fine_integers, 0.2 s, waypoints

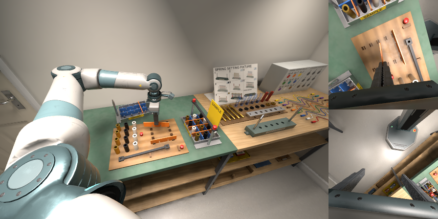R 444 -275 329, 0 0 -100, 0 100 0, 128. L 498 393 94, 0 0 -100, -81 -59 0, 3. Base. Head 37 39. Camera 123 52 603, 62 47 -63, 60 -80 0
44366,-27527,32876,-7,-31388,-11,12800,49792,39288,9394,27959,-14280,1,272,0,0,0,6438,6793

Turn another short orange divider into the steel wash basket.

44378,-27524,32920,-1,-31400,-12,12800,51173,46825,10074,24878,-19203,56,0,23,-5,-11,6391,6801
